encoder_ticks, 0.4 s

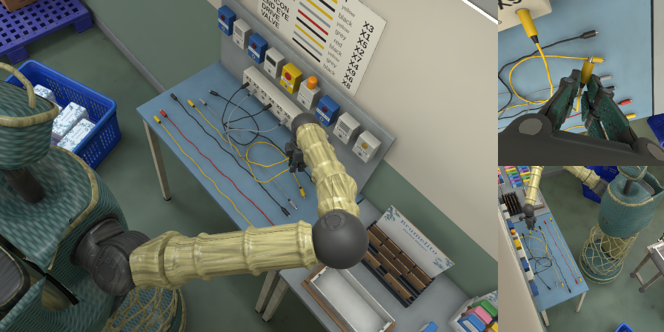R joints 135 51 29 111 -73 -61 89, 687 -371 1005, 2 -3 -100, -74 -68 0, 13. Torso joints 689. Base. Camera -39 -597 2272, 43 24 -87, 58 -81 6
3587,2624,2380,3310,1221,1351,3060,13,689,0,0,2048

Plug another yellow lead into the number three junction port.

3503,2526,2484,3286,1234,1370,2800,0,689,0,0,2048
